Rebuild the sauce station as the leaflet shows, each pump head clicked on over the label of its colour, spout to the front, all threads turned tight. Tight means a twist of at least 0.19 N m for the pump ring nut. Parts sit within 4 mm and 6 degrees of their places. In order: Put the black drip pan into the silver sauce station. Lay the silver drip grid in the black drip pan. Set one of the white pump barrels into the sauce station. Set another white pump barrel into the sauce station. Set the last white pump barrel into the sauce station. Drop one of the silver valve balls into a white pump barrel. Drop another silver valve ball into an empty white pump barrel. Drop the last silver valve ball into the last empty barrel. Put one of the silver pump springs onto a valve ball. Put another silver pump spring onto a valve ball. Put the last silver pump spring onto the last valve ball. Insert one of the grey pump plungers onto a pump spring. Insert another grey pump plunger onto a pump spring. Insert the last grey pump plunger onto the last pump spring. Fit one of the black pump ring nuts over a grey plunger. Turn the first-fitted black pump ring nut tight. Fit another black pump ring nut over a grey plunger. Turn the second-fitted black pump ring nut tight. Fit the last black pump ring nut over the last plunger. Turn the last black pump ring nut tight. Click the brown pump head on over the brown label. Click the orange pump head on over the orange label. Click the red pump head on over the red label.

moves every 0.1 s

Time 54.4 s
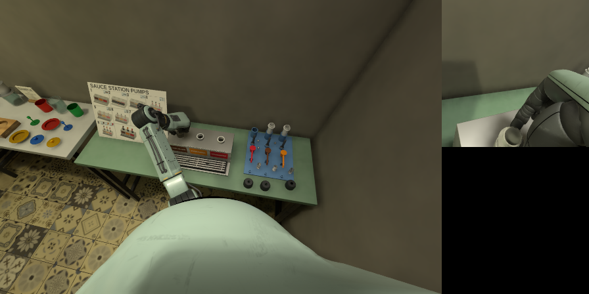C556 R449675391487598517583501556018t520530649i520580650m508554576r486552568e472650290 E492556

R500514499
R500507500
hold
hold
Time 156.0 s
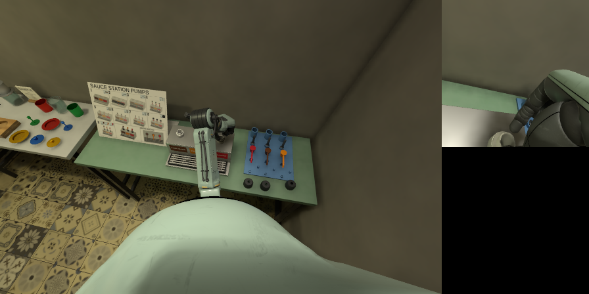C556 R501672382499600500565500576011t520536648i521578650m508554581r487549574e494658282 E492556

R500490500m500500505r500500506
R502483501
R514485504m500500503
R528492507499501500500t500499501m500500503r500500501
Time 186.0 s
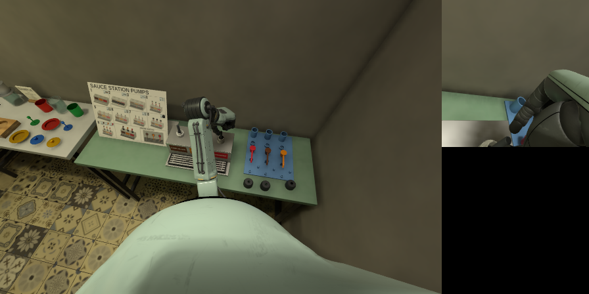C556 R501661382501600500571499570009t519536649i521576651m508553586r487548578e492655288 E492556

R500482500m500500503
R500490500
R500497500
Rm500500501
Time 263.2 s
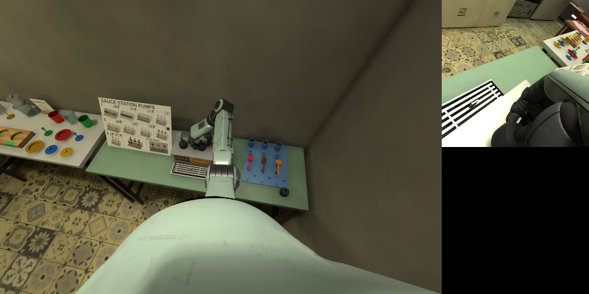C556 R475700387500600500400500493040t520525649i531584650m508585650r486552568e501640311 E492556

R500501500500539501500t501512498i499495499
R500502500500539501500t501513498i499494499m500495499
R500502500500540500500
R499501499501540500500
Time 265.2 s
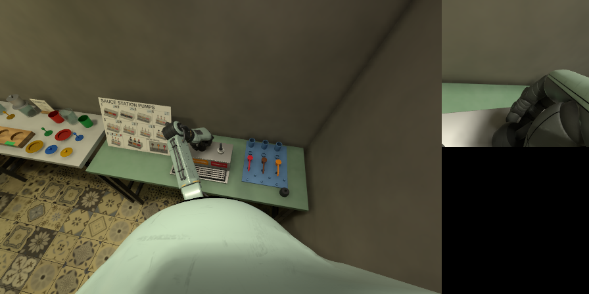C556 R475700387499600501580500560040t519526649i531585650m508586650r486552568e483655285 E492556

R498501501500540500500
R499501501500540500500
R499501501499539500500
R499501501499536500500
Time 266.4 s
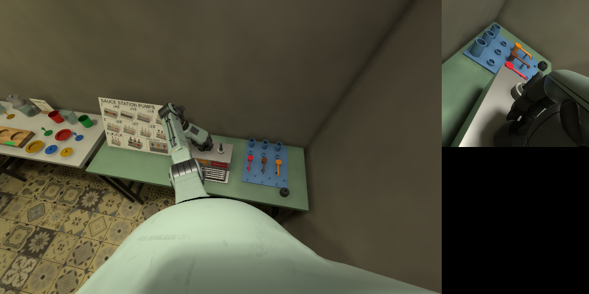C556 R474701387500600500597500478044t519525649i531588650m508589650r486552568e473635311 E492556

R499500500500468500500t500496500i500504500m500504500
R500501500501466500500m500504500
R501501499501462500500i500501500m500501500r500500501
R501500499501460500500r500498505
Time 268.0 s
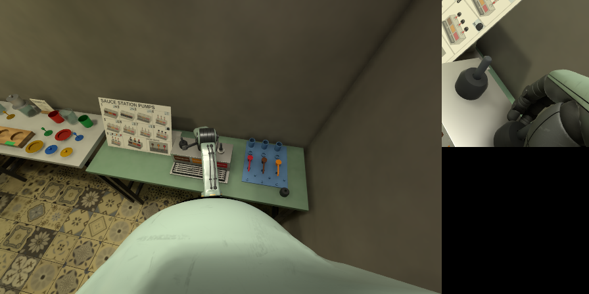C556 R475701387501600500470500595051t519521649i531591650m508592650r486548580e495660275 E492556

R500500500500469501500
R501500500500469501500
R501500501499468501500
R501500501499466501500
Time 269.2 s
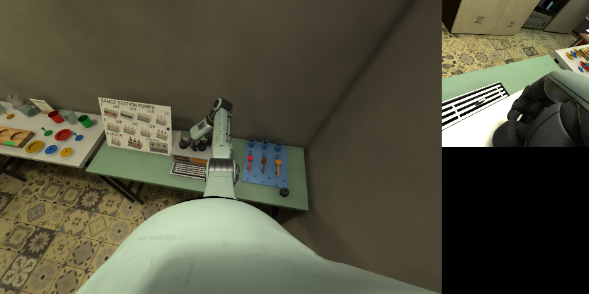C556 R475702387500600500405500468051t519521649i531591650m508592650r486548580e500636315 E492556

R500499500499473500500t500505500i500495500m500495500
R500498500499478500500i500495500m500495500
R500499499499488500500t500505500i500495500m500495500
R500499500500496500500t500499500i500499500m500499500
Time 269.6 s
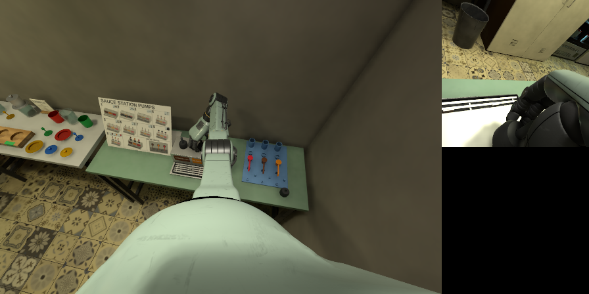C556 R475701387500600499417499444042t519525649i531586650m508586650r486548580e498624325 E492556

Rt501505499i499497499m500498499r500500499
Rt501512498i499494499m500495498r500500496
R500500500500502500500t502518496i499491498m500492497
R500500500500511500500r500500496
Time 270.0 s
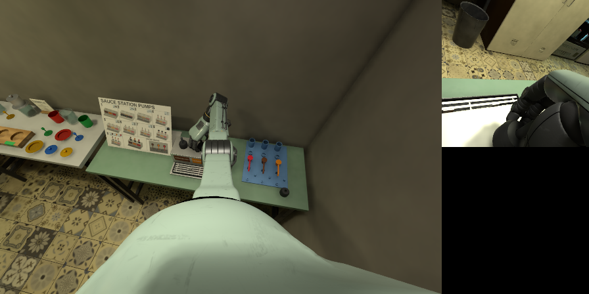C556 R475701387500600500416500446039t519527648i531586650m509585649r486548576e498625325 E492556

R500499500500521500500t502517496i499490498m499492498r500500497
R500499499500526500500r500500497
R500500499500527500500r500501497
R500500499500531500500t501516497r500501497
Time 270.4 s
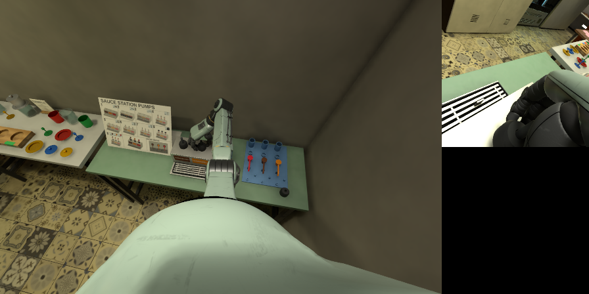C556 R475701387500600499401500483039t519527648i531585650m508584649r486549572e501637314 E492556

R500500500500535500500
R500500499501537500500t502515497i499492498m500494498r500501497
R500500499501538500500r500501497
R499500499500539500500t502514498i499493499m500494499
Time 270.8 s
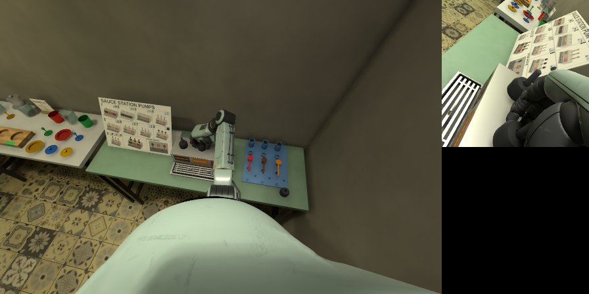C556 R475701387500600499408500539039t518527648i531585650m508584649r486550569e501650297 E492556

R499500499500538500500r500501498
R499500499501536500500m500495499r500502499
R499500499501534500500t503512498
R499500499501533500500t503511498i499494499m500496499
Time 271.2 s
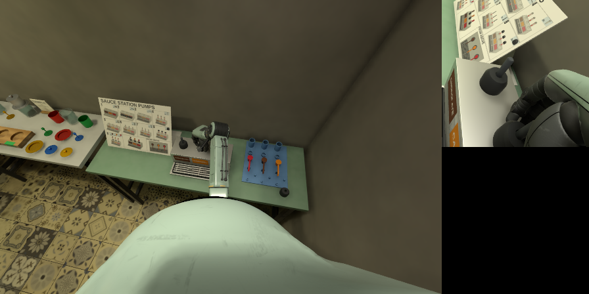C556 R475701387499600499437500578039t518526649i531585650m508585650r486552567e498658282 E492556

R499500500500532499500t503509498i499495499
R498500500500531499500t502508499m500497499
R498500500501530499500
R499500500500530499500
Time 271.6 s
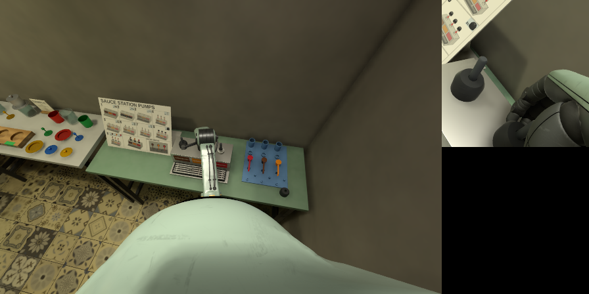C556 R475701387499600500486500599040t518526649i530585650m508585650r486552567e495660274 E492556

R499500500500530499500t503509498
R498500500500531499500m500496499
R498500500500531499500
R498500500500531499500t503510499
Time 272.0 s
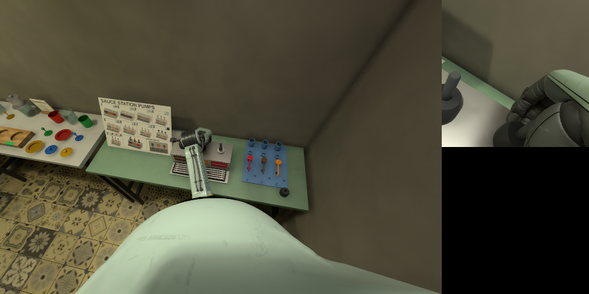C556 R475701387499600501533500594040t518526648i530585650m508585650r486552567e491660274 E492556

R498500500500533499500t503512498i500493498m500495498
R498500500499534499500
R498500501499535499500
R498500501499537499500m500494499
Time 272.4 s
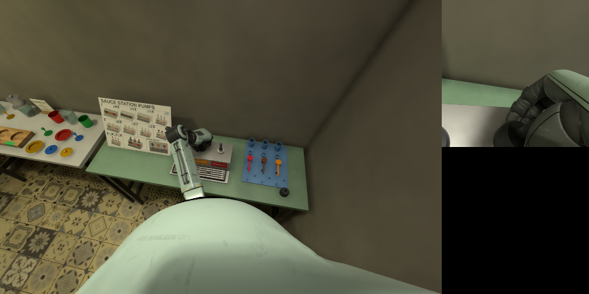C556 R475702387499600501576500564039t518527648i531585650m508585649r486552567e485657282 E492556

R498499501499538500500t504513498i499492499
R498500501499539500500m500493499
R498500501499539499500m500493498
R498500502499538499500t504512498m500494498
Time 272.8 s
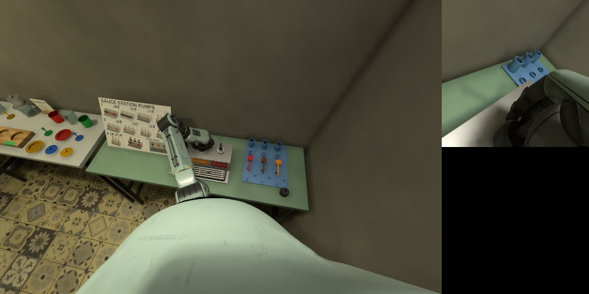C556 R475702387500600502599500511039t519527648i531585650m508585650r486552567e477648297 E492556

R499500502498535500500t503511498i499493498
R499500502498533500500t503510499m500495499
R499500502499531500500t502507499i499495499m500496499
R499499501499527500500t501502500i500499500m500499500
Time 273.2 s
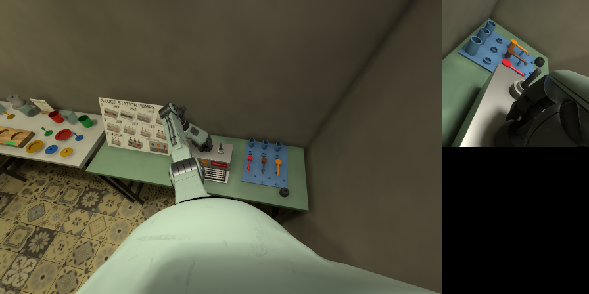C556 R475702387501600501594500467040t518527649i531586650m508586650r486552567e473634313 E492556

R499499501499519500500t501500500i500500501m500500499
R499499501499502501500t500499500i500501500m500501500
R500499500499485501500t501499500
R500500499499474500500t500498500m500499500
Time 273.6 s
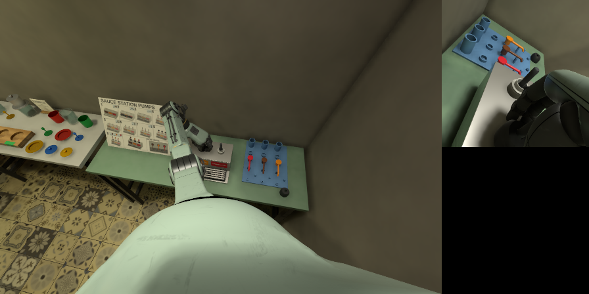C556 R475702387500600501592500461043t518526649i531588650m508588650r486552567e473632314 E492556

R499500499500469500500t500496500i500503500m500502500
R499500499500468500500t500495500i500504500m500504500r500498504
R500501500500466499500t501496500m500505500r500499506
R500501500500462499500t501498500m500502500r500499506
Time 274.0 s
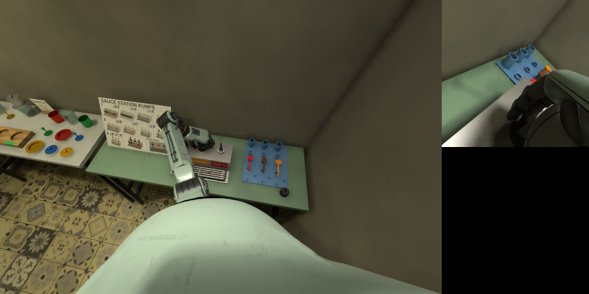C556 R474702387500600500599500517051t519521649i531591650m508592650r486551572e476645300 E492556

R500501499500460500500r500499506
R500500498500460500500m500499500r500498505
R501501499501461500500m500499500r500498505
R501501500501462500500i499500500
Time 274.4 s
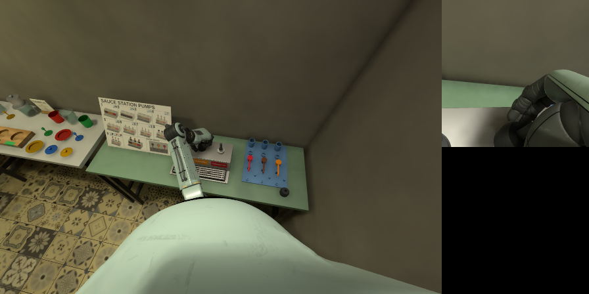C556 R475701387500600500572500570052t519521649i531591650m508592650r486549578e483656284 E492556

R500501499500463500500
R500501499500466500500r500500501
R500501500501468500500
R500501500500468501500
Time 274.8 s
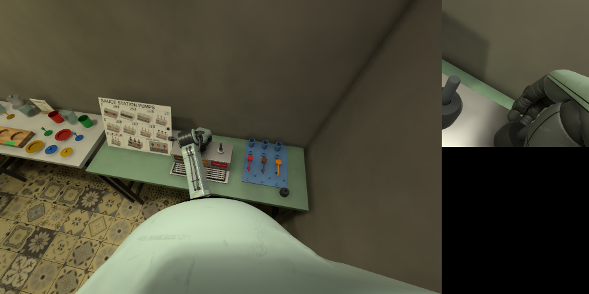C556 R474701387500600500528500596051t519521649i530591650m508591650r486548580e490660275 E492556

R501501500500469501500
R501501500500470501500
R501501500500470501500
R501501500500469500500
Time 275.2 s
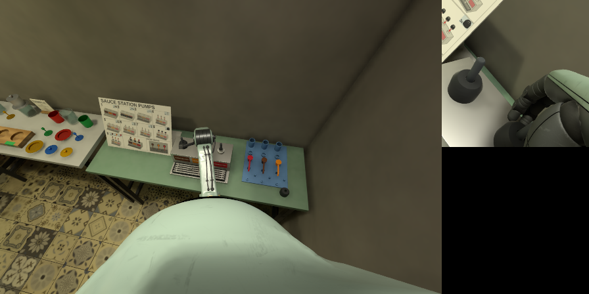C556 R475702387500600500481500598051t519521649i530591650m508591650r486548580e494661274 E492556

R500501500500469500500
R500500501500469501500
R501501501499469501500
R501500501499468501500
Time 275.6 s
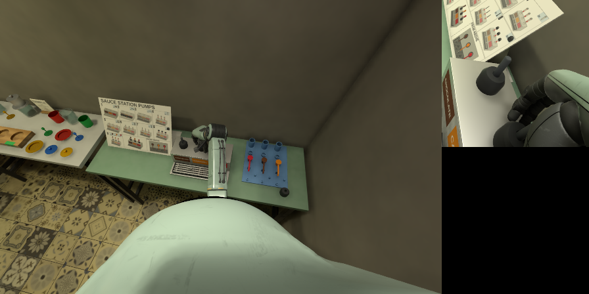C556 R475702387500600501443500582051t519521649i530591650m508591650r486548580e498658280 E492556

R501500500499466501500
R500500500499465500500
R500501500499463500500
R500500500499461500500
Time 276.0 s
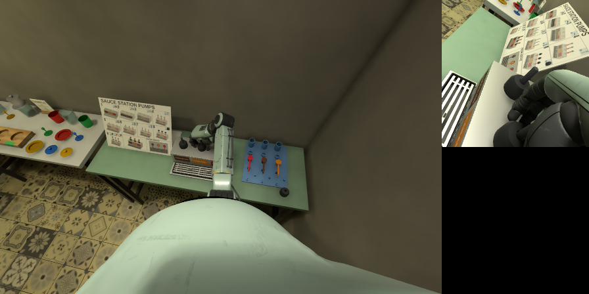C556 R475702387501600501406500534051t519521649i530591650m508591650r486548580e501652293 E492556

R501500501499460500500
R500500501498462500500
R500499500498465501500
R500498500499468500500
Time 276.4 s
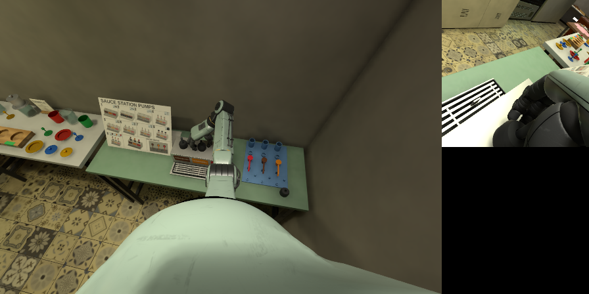C556 R475702387500600500402500478051t519521649i530591650m508591650r486548580e501639311 E492556

R500499500499470500500t500501500i500498500m500498500
R500499500499474500500t500505500i500495500m500495500
R500499500500478500500i500495500m500495500
R500499500500487499500t500505500i500495500m500495500
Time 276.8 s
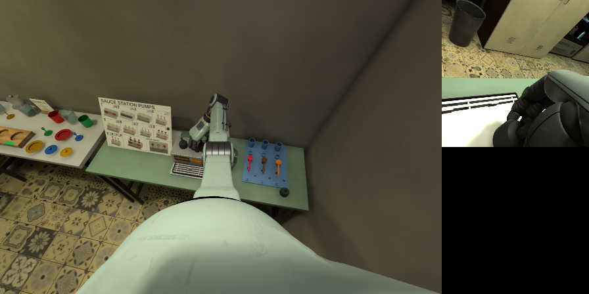C556 R475702387499600500416500446044t519524649i530587650m508587650r486548580e498626324 E492556

Rt500504500i500496500m500496500
Rt500504499i500497499m500498499r500500499
Rt501511498i500494499m500495498r500500497
R500500500500501500500t502516496i499493498m500493497r500500496
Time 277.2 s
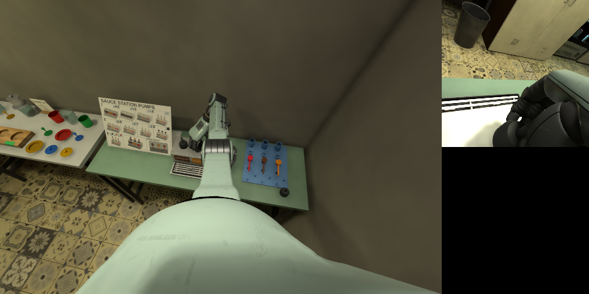C556 R475702387500600500417500444040t519526648i531586650m508585650r486549578e498624325 E492556

R500500500500510500500
R500499500500521500500t501516497i499491498m500492498r500500497
R500499499500526500500r500500497
R500499499500528501500r500500497
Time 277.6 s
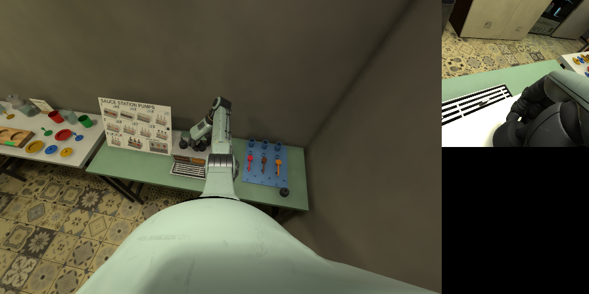C556 R475702387500600499404500472039t519527648i531585650m508584650r487549574e500634317 E492556

R500500499501531501500t502515497r500501497
R500500499501534500500t503514497i499493499m500493498r500501497
R500500499500536500500t503513498m500494499r500501497
R499500499500538500500t502512498i499494499r500501497
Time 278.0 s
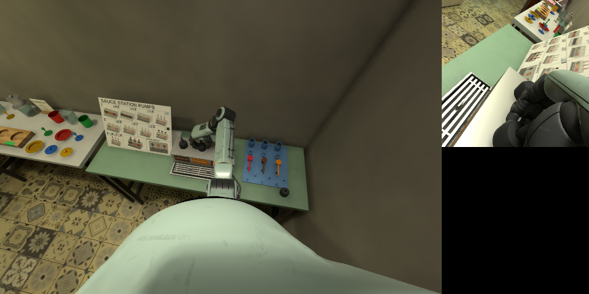C556 R475702387500600499403500525039t519527648i531585650m508584650r486550570e501647301 E492556

R499500499500539500500t502511498m500495498
R499500499501539500500t502510498i499495499m500496498r500501498
R499500499501536500500t503509498i499496499r500502498
R499500499501534500500m500496499
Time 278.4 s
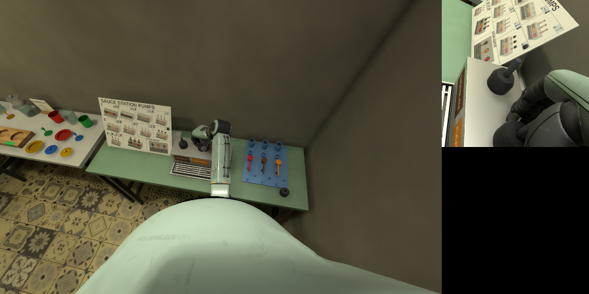C556 R475702387499600499432500573040t518526648i531585650m508585650r486552567e499656285 E492556

R499500500500533500500t503510498i499495499
R499500499500532499500t503512498i499494499m500495499
R498499499501531499500t503514498m500494498
R498500500501531499500i499493499
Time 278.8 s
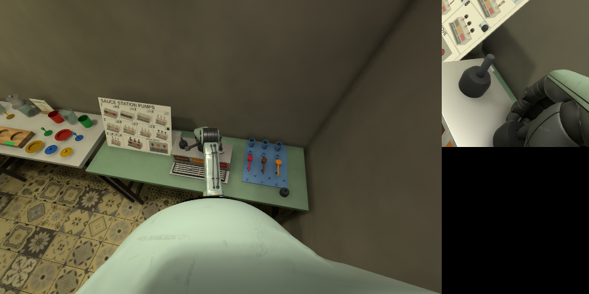C556 R475702386499600500475500597039t518527648i530585650m508585650r486552567e496660275 E492556

R498500500500530499500t504513498
R498500500500530499500t504512498
R498500500500530499500
R498500500500531499500t503510499i500494499m500495499
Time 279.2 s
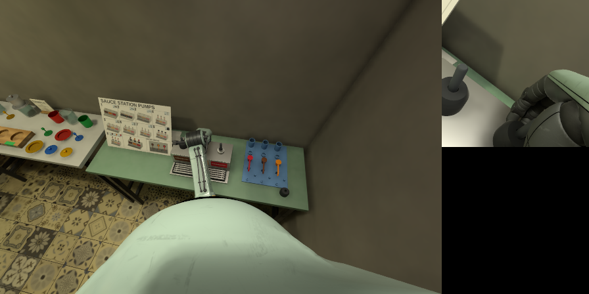C556 R475702386499600500515500599039t519527648i530585650m508585650r486552567e492661273 E492556

R498500501500532499500
R498500501500533499500t503509499i499495499
R498500501499533499500t504508499m500496499
R498500501499535499500t504507499i499496499
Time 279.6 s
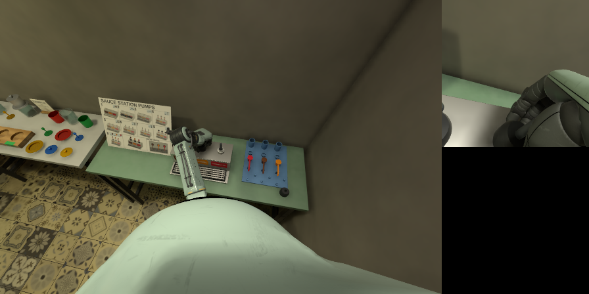C556 R475702387499600501566500575040t519527649i530585650m508585650r486552567e487658279 E492556

R498500501499537499500t504506499m500497499r500499501
R498500501499538499500t503505499i500497499r500499502
R498500501499539499500
R498500502499540499500t503507499i499496499m500496499
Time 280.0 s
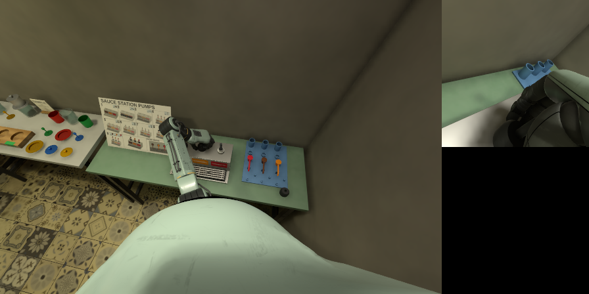C556 R475702387499600501597500525040t519526649i531586650m508585650r486551569e479651292 E492556

R498500502499538499500t503510498i499494499m500494498
R499499501499535500500t503512498i499493499r500500499
R499499501498532500500m500493498
R499499502498530500500t502509499i499494499m500495499
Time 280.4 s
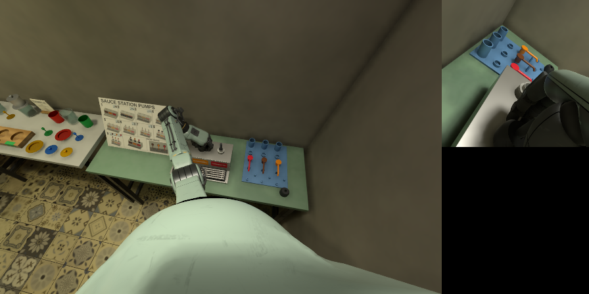C556 R475702387500600501596500473039t520527649i531586650m508585650r486551568e474638308 E492556

R499499501499527500500t501503500i500498500m500498500
R499499501499520500500t500499500i500501500m500501500r500500501
R499499501499503500500
R500499500499486500500t500499500i500501500
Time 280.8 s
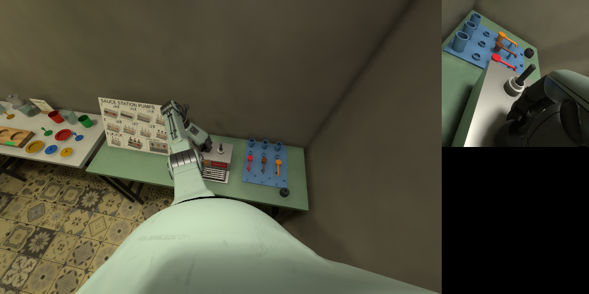C556 R474702387501600501589500454042t519526649i531588650m508588650r486551569e472629317 E492556

R500500499499475500500t500498500m500500499
R499500500500470500500t500496500i500503500m500502500
R499500500500468500500t500496500i500504500m500504500
R500501500500466500500m500504500
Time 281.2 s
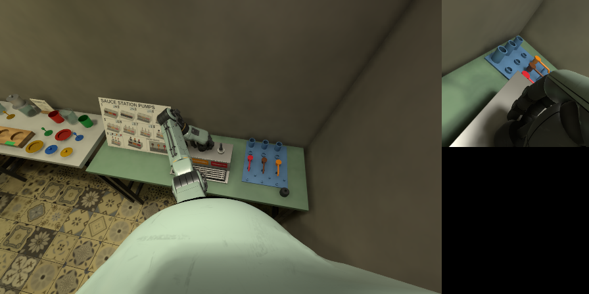C556 R474702387500600500600500495048t519523649i531590650m508590650r486551569e475642304 E492556

R500501499500463500500i500501500m500502500
R500501498500460500500t500499500r500498505
R500500499501460500500m500499500r500499506
R501501499501461500500r500499507
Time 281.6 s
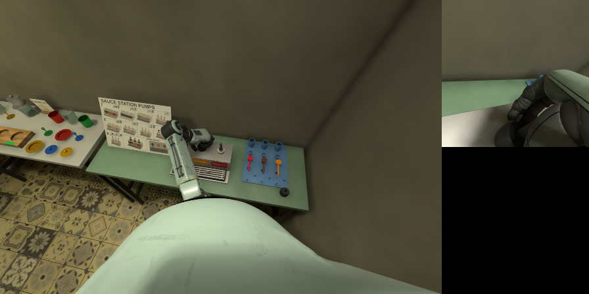C556 R474702387499600500586501551051t519522649i531591650m508592650r487550573e481653288 E492556

R501501499500462500500r500499506
R500501500500464500500
R500501500501466500500r500499503
R501501500501468500500
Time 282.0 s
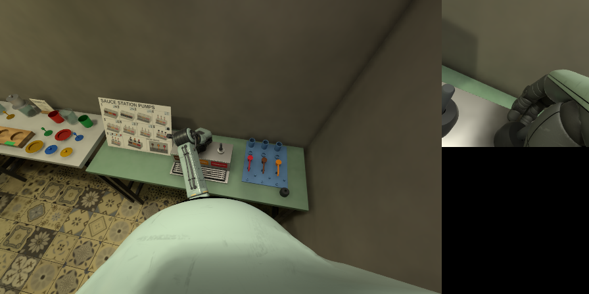C556 R474702387501600500540500592051t519522649i531591650m508591650r487548579e489659277 E492556

R501501500500468501500
R500501500500469501500
R500501500500470501500
R501501500500470501500
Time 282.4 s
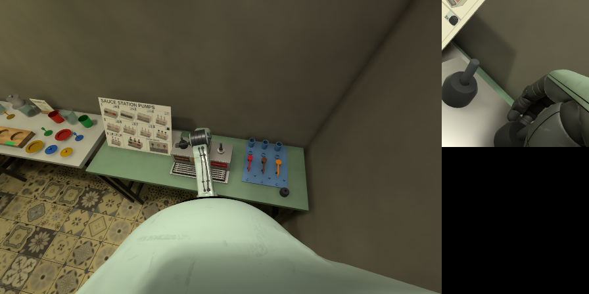C556 R475702387500600500494500600051t519522649i531591650m508591650r487548579e493661273 E492556

R501501500500470501500
R501501501500470501500
R501501501500469501500
R500501501499469501500
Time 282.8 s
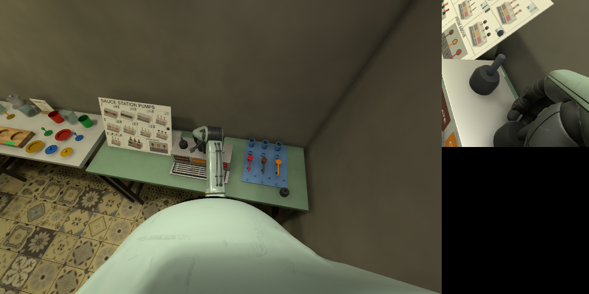C556 R475702387500600501449500586051t519522649i531591650m508591650r487548579e497659277 E492556

R500500501499468501500
R501500500499466500500
R501500500499465500500
R500500500499464501500
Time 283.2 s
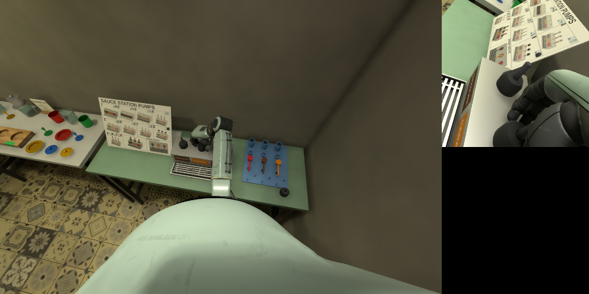C556 R475702387501600501413500549051t519522649i531591650m508591650r487548579e500655289 E492556

R500500501499461501500
R500500501498460500500
R500500500498462500500
R500499500499466500500
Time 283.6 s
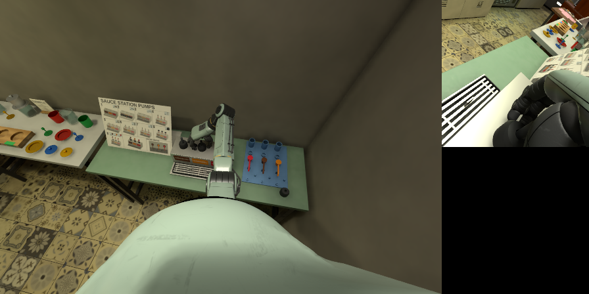C556 R475702387500600501400500493051t519522649i531591650m508591650r487548579e501643306 E492556

R500499500499469500500
R500499500499470500500t500501500i500498500m500499500
R500499500499473500500t500504500i500495500m500496500
R500499500499477499500t500505500i500494500m500495500
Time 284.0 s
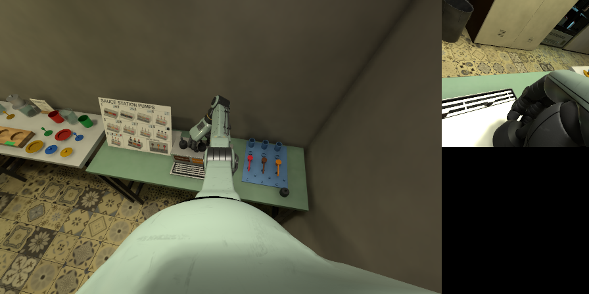C556 R475702387500600500411500455048t519523649i531589650m508590650r487548579e499629321 E492556

R500499500499485499500t500505500i500494500m500495500
Rt500501500i500498500m500499500
Rt500507499i499496499m500498499r500500499
Rt501513497i499493498m500495498r500500496
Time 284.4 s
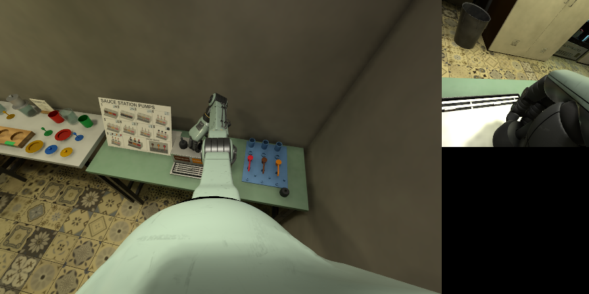C556 R475702387500600499418500443041t520526649i531586650m508586650r487548579e498623326 E492556

Rt501516497i499491498m500493498
R500500500500508500500r500500496
R499500500500519500500t501515497i499490498m500492498r500500497
R500499499501525500500i499491498m500493498r500500497
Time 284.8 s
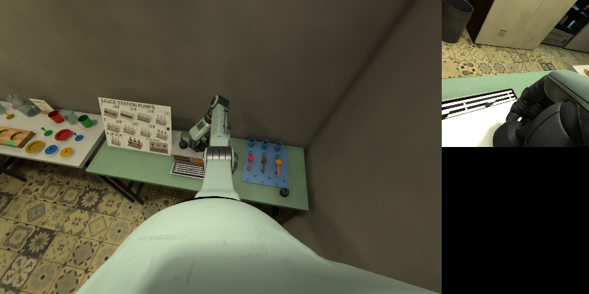C556 R475702387501600499408500460039t519527649i531585650m508585649r487548574e499629322 E492556

R500499499501526501500t501514497i499492498m500494498r500501497
R500500500500529501500t501513498m500495499r500501497
R500500500500534500500t502512498i499494499r500501497
R500499500501536500500t502511498m500496499r500501497
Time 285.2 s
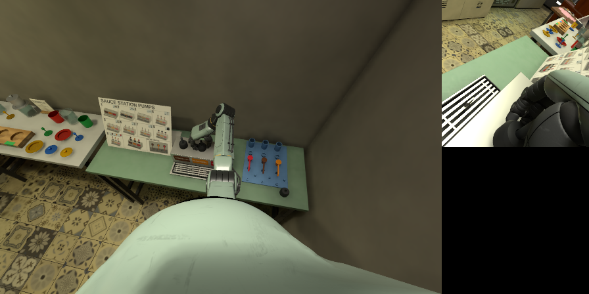C556 R475702387500600499400500507039t519527649i531585650m508585650r487550570e501643307 E492556

R499500499501537500500r500501497
R499500500500538500500t502510498i499494499r500501498
R499500500500538500500m500496499r500502499
R499500499501536500500t502509498i499495499
